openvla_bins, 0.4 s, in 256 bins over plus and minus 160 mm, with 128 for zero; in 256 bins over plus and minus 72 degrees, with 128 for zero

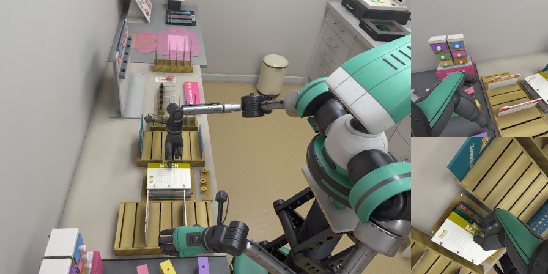R -144 113 1312, 1 99 -17, -13 17 98, 0, tips 15 38 124, 24 53 126, 6 53 126, -10 43 56, -22 42 50. L -65 279 940, -17 26 95, 98 -4 18, 96, tips 15 12 123, 21 -106 124, 4 -106 125, -13 -107 122, -28 -104 102. Base. Camera 1001, 9 -75 -65

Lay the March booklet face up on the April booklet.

128 125 132 140 128 129 19 128 122 129 128 133 129 128 133 129 128 128 129 128 128 128 128 128 128 128 128 128 255 128 128 128 128 128 128 128 128 128 128 128 128 128 128 128 128 128 128
